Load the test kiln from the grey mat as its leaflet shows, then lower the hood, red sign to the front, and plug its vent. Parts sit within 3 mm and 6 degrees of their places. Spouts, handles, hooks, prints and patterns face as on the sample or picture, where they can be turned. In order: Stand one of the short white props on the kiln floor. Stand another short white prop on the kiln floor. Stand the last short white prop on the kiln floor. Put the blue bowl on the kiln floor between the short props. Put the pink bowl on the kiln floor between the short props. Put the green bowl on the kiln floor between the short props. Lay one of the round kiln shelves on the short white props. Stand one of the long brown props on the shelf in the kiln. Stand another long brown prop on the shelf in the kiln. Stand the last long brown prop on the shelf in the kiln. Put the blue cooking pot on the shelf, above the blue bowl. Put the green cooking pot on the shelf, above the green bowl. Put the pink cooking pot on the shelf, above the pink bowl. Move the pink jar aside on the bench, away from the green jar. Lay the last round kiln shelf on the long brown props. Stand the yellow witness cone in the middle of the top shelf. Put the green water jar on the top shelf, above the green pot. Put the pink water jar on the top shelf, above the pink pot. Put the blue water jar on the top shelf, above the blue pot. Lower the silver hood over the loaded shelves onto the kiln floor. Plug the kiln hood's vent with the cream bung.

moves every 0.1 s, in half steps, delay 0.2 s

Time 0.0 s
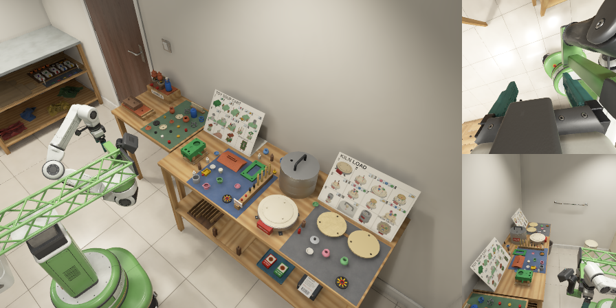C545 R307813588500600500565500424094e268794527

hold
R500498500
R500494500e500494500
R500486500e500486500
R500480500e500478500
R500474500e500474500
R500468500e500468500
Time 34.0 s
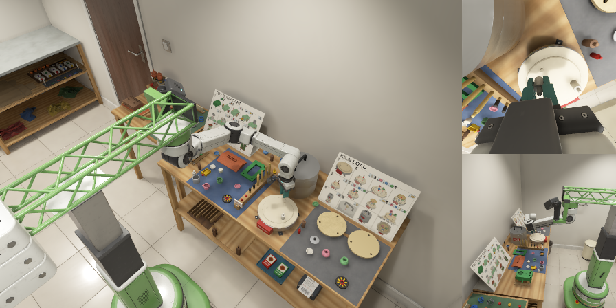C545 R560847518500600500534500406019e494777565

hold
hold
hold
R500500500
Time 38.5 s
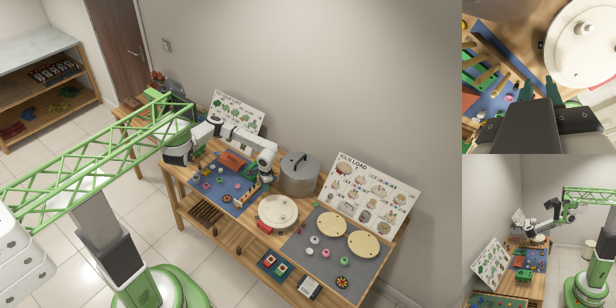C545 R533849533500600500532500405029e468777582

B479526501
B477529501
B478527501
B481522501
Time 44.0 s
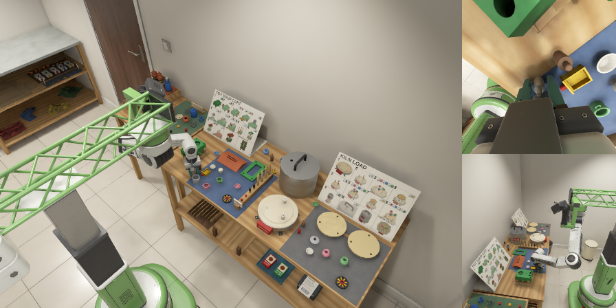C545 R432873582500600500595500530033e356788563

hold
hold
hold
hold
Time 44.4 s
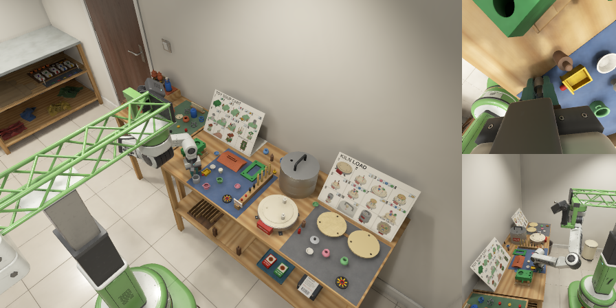C545 R432873582500600500595500530019e356788563

R500500500500500500492
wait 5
R500478500500502500500e496484508
R500456498500506500500e492470514
R506430496500516500500e492456520
R514414490500528500500e498450526
R528414480500534500500e510452534
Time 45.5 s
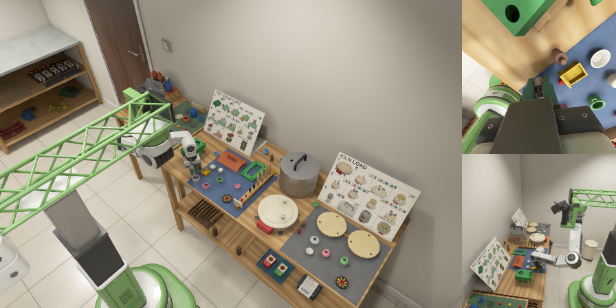C545 R432865582500600500597500525019e354782565

R542426470500536500500e526462540
R560444459500536500500e546478546
R572462449500534500500e568492551
R583478443500534500500
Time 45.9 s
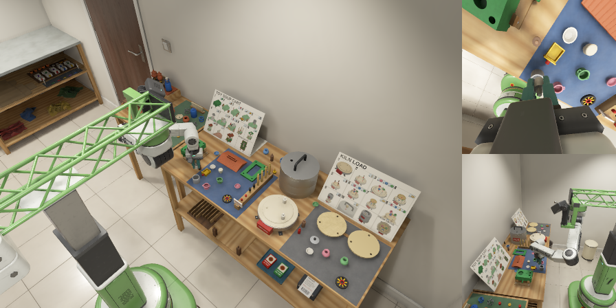C545 R441849576500600500600500499019e360774573

R587490441500532500500
R587496439500530500500
R587496439500530500500e610518537
R587496439500530500500e616514531
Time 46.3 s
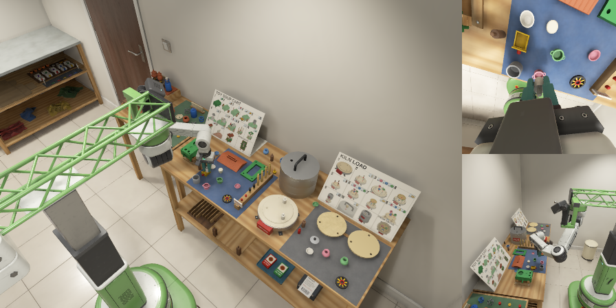C545 R459846563500600500597500475019e380777583

R589496441500530500500e618514523
R587496441500530500500e618514513
R587496441500530498500e618508505
R587496439500530498500
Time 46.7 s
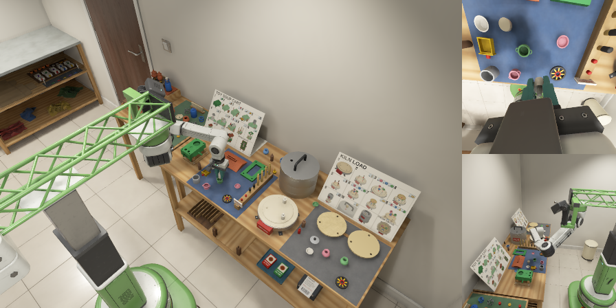C545 R478845550499600501588501453019e406780588

R589496439500530500500
R587498439500530500500
R587496441500530498500e608498477
R587496441500532498500e608492471
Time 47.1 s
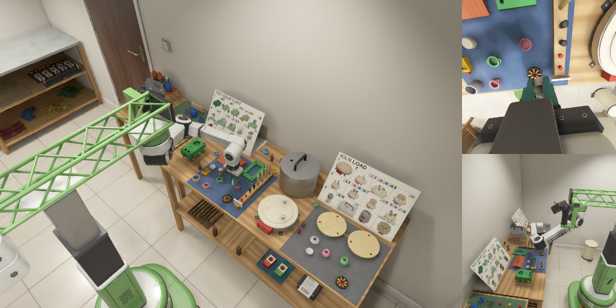C545 R497844536499600501576501435019e431781586

R589496439500530500500e606492463
R589496439498528500500e600492457
R587498441498526498500e594490451
R585502441500526498500
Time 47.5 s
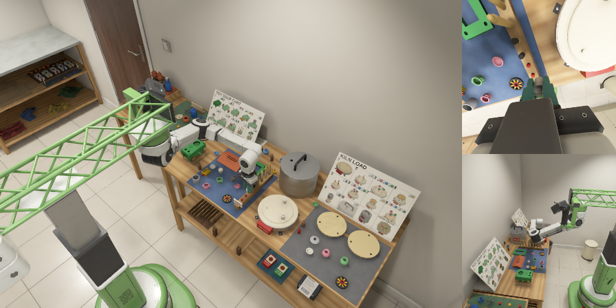C545 R516844523499600500559501419019e455779578

R583508443500528498500
R566516455500528498500
R546524468500528498500
R522530484500520498500
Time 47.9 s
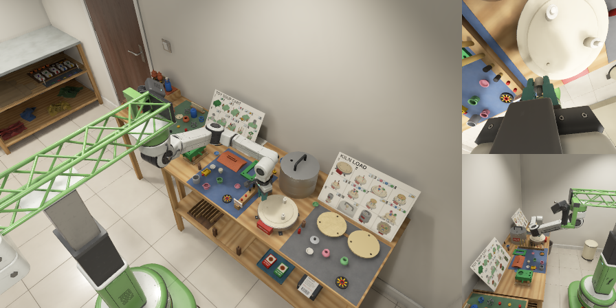C545 R533845511500600500541500409019e471779566

R506530496500512500500
R500518502
hold
hold
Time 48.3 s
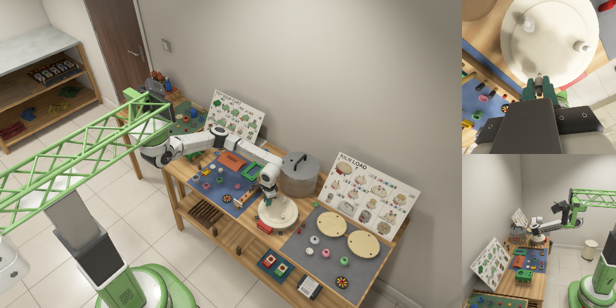C545 R536851509500600500531500405019e474781562

hold
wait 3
R498512498e502500498
R496524496e502504496
R498526498
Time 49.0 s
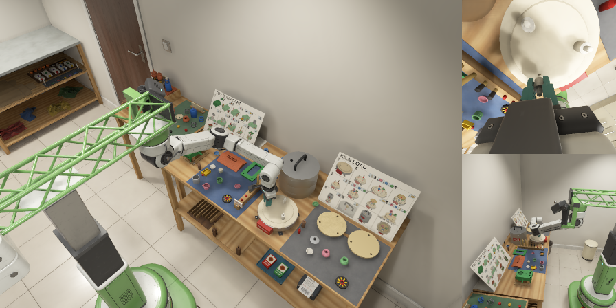C545 R536852509500600500531500405019e474781562

R500522500
R498518500
R498516498
R500510500
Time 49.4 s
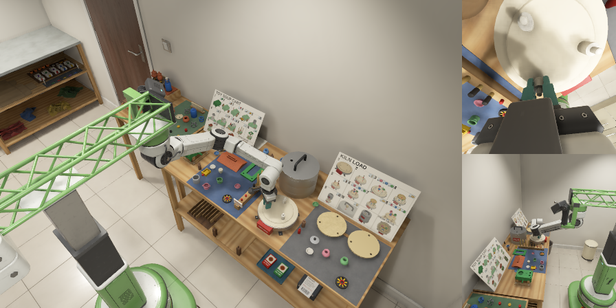C545 R535857509500600500531500405019e473783561

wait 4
R500498500500500500510
hold
hold
R500500500
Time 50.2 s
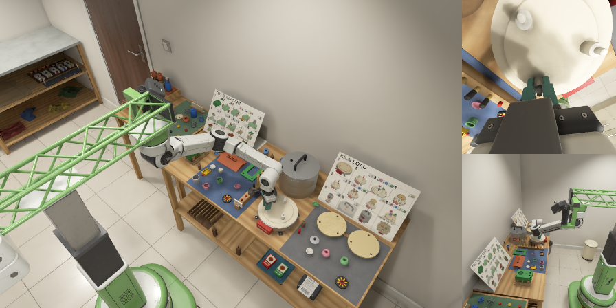C545 R535858509500600500531500405019e473784561

hold
hold
hold
hold
R500478500
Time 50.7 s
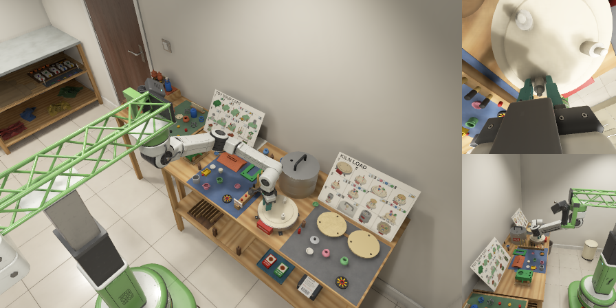C545 R535859509500600500531500405029e473784561

R500456500
R498446500500494500500
R496448504500488500518
R486460520500478500500e488480524
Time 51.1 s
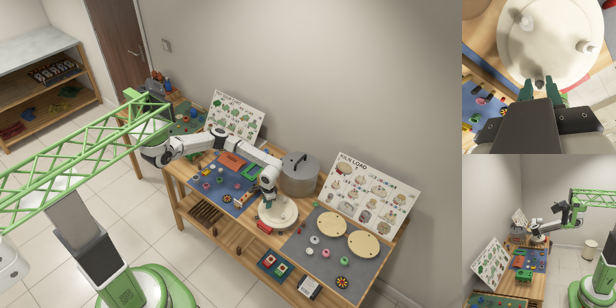C545 R535851509500600500533500406029e474781563

R476472540500470500500
R461488564500466500500
R449496584500466500500
R443506593500466500500e415506553
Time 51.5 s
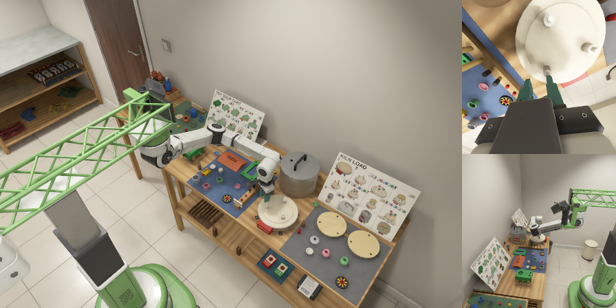C545 R529845520500600500554500416044e467779570

R441510593500466500500e414506547
R441512591500466502500e412508541
R441512591500464502500e412508535
R443512593500462500500e412506529
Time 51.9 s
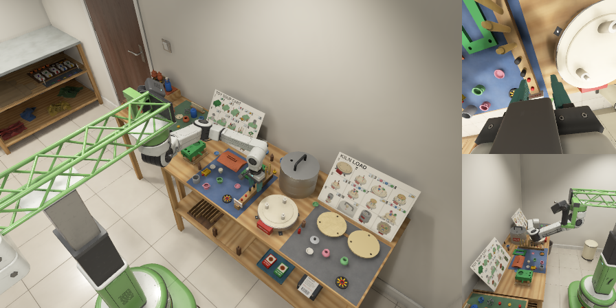C545 R518847537500600500572500430047e448780581

R443512593500462500500e412506523
R443512593500462500500e414504517
R443512593500462500500e418504513
R443514593500462500500e422504507
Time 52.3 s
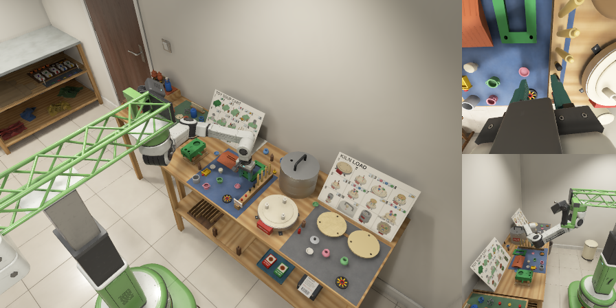C545 R506849558500600500588500453047e428782586

R443514593500462500500e426504503
R443512591502462500500e432500501
R443512591502462502500
R443510593500462500500
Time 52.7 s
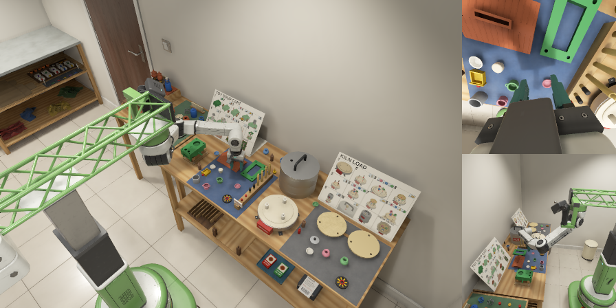C545 R493852578500600500598500481047e412782588

R441512593500462500500
R441512593500462500500e456498496
R443512593500462500500e464494498
R443512593500466500500
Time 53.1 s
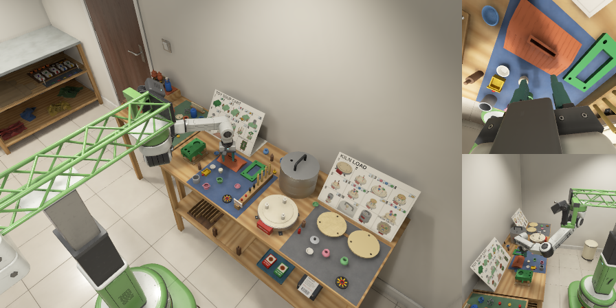C545 R481855599500600500600500509047e400783586

R443516591502470500500
R447520587502468500500
R451526580500466500500e496504498
R465530558500466500500e504506498
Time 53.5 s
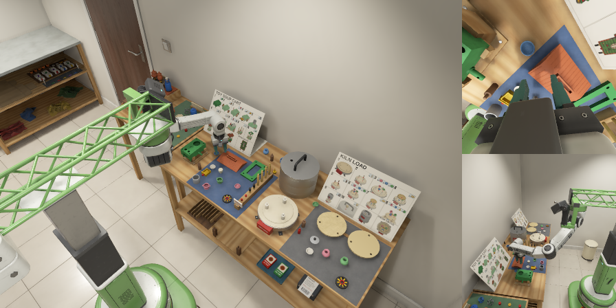C545 R469859619500600500594500534047e395784585

R480530534502470500500
R492532514502480500500
R498532504
R502520500500498500500
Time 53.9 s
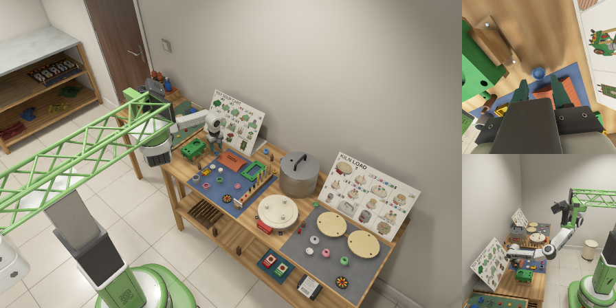C545 R464866628500600500585500553047e396786584

hold
R500498498
hold
hold
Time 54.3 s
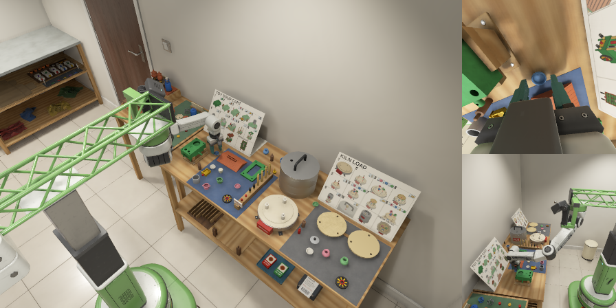C545 R464868628500600500584500554047e397788584

hold
R500512500
R500524498500498500500
R500530498
R498526500
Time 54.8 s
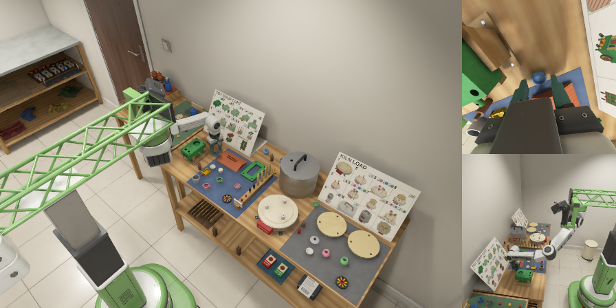C545 R464870627500600500584500554047e398789583

R500516500
hold
hold
R500498498502500500482
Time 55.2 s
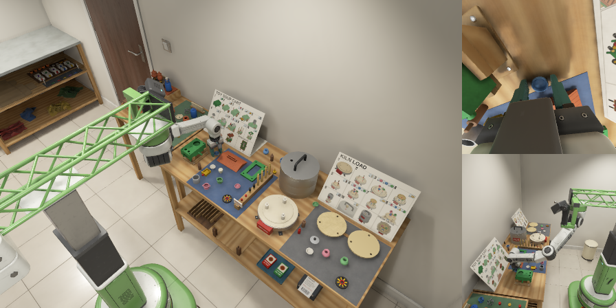C545 R464875627500600500584500555047e399791582

hold
hold
hold
hold
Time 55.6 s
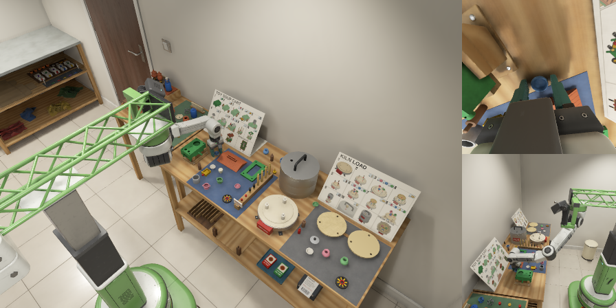C545 R464875627500600501584499555038e399791582

hold
hold
R500500500500500500495
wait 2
R500480500500504500500
R502460498500508500500e490476512
R508446486500518500500
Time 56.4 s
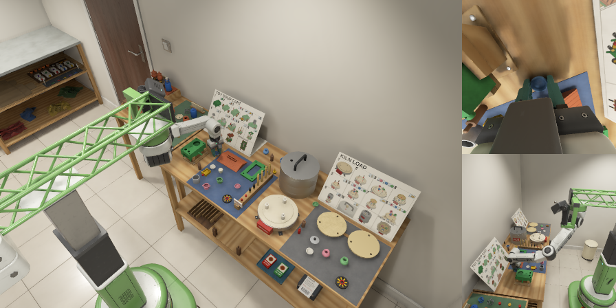C545 R464874627500600501584500554033e398790582

R518444470498530500500
R535448446498534500500
R547456426500534502500
R553468413500532502500e512488508
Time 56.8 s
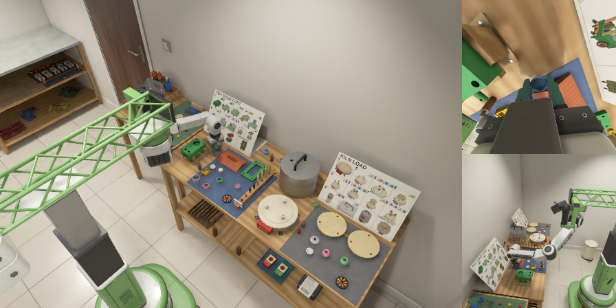C545 R467863623500600500592499540033e395785585

R557478409498530500500e522492508
R557484409498530500500e530498506
R557484409500532500500e536502504
R557484409500532500500e542500504
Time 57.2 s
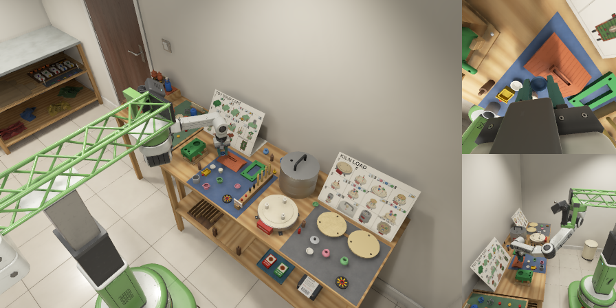C545 R478857604500600500599500517033e400783586

R559486409498532500500e550498506
R559486409498534500500e556498505
R557484409500534500500e562498503
R557484409500532500500e566500499
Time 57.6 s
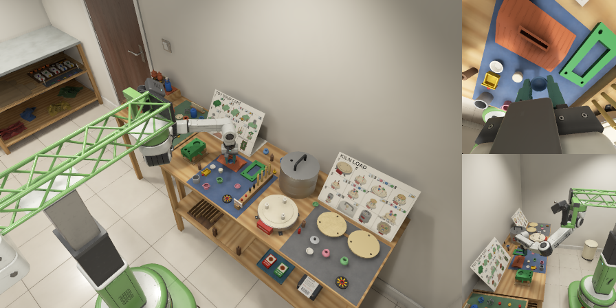C545 R491854584500600500600500492033e411783587

R557486409500532500500e572498497
R557486409498532500500e576498493
R557484409498532500500e580496489
R559484409500532498500e582496483
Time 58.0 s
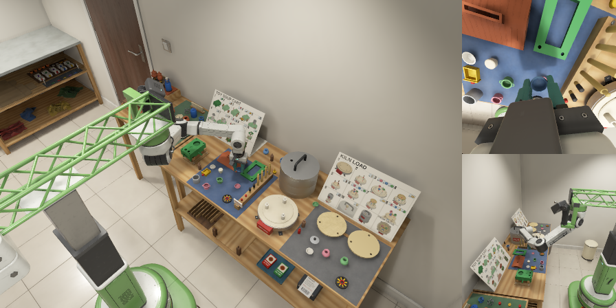C545 R504850562500600500594501465033e426782586

R557484409500534498500e586496477
R557486409500534500500e588494473
R557486409500532500500e590492467
R557484409498532500500e588490463
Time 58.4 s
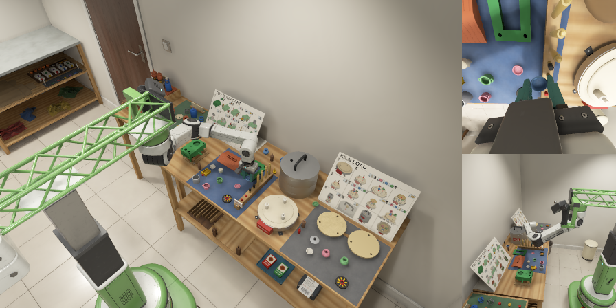C545 R517847542500600500582500443033e445781582

R557484409498532500500e586490457
R559486409500532498500e584490451
R559486409500530498500e583488445
R557492409500530500500e579490439
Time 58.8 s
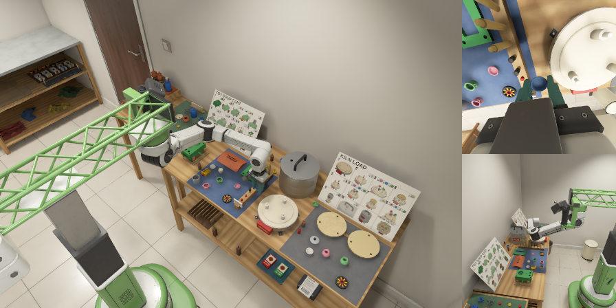C545 R527844524499600500568500427033e464779572

R555500411500532500500e573494433
R547516424500534498500e559498439
R535532442498534498500
R520542468498528500500
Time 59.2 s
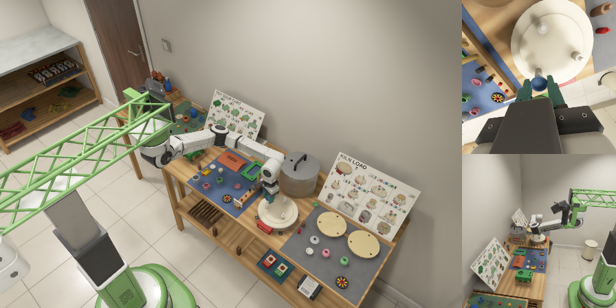C545 R540843505499600500549500413033e480777558

R508546486500522500500
R502542496
R500536500
R500520500
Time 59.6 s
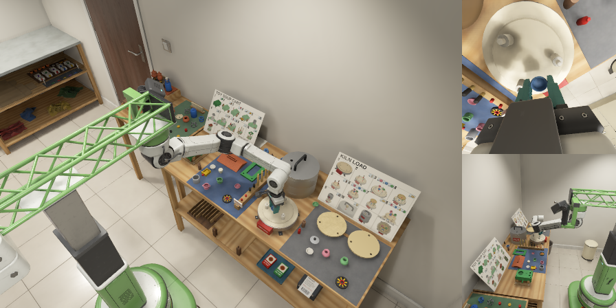C545 R543854498499600500531500405033e482781552

R498506500
hold
hold
hold
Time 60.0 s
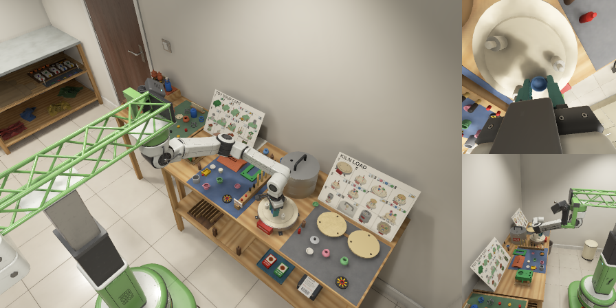C545 R543856498500600500531500405033e482783552

R500506500
R500514500
R498516498
R498512498500502500510
hold
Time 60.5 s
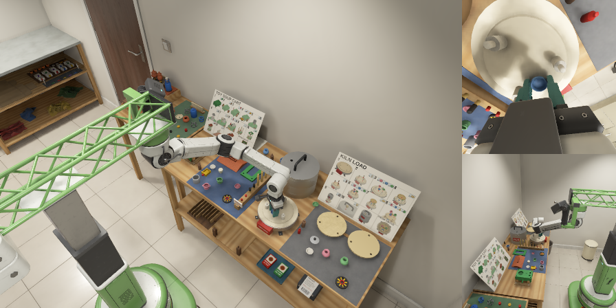C545 R543858498499600500531500405033e482784551

hold
R500500500
hold
hold
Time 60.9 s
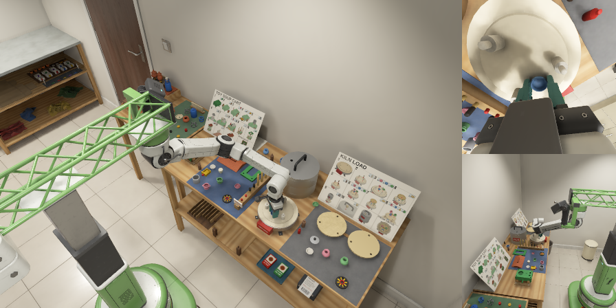C545 R543859498499600500530500405037e481784551

hold
hold
R500480500e504486506
R500458500e506474512
R496432506e502468520
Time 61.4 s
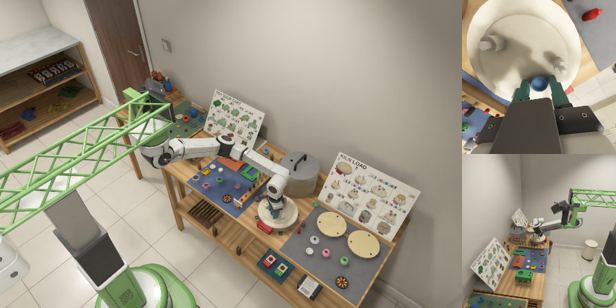C545 R543859498499600500530500405043e482783551

R490418512500498500504e496462530
R478422528
R464438544500500500500
R451466562
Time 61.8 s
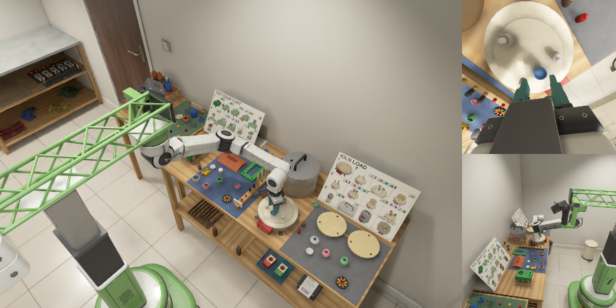C545 R542844500500600500531500405043e481776558

R441492573e435498563
R437512577e427504561
R437522577e423508555
R437528575e420512549
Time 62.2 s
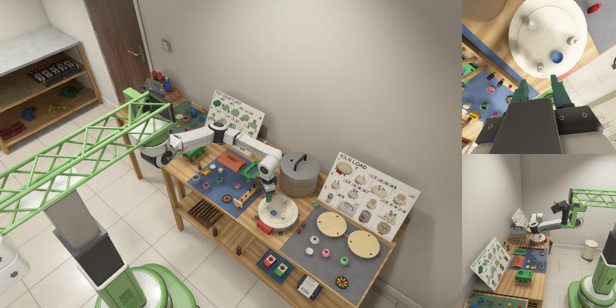C545 R531839514500600500531500405047e467775571

R437528577e418510545
R437528577e414508541
R439528577e414506535
R439530575e416504529
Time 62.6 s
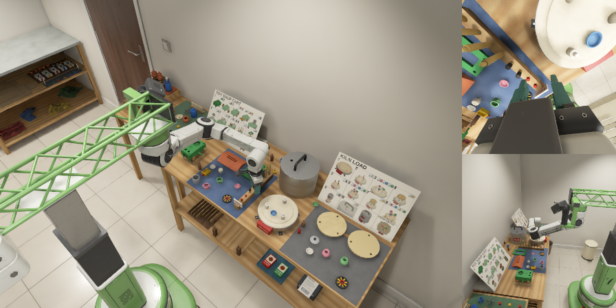C545 R517845531500600500531500405047e449777582

R439534575e416504525
R441540571e420508517
R447548565e428512509
R462560548e448522499
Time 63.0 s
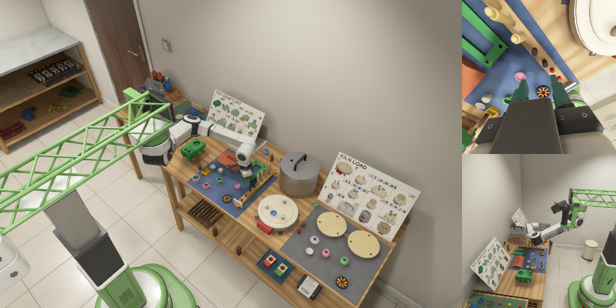C545 R504852548500600500531500405047e431778587

R476564532502500500500e470524494
R488554514e488522492
R496538504e500518492
R500520500
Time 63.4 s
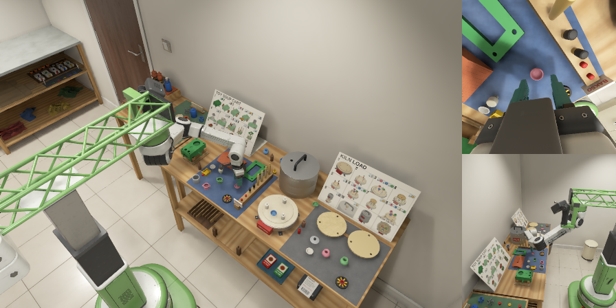C545 R497866557500600500531500405047e423783586

hold
hold
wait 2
R500510500
R500522502
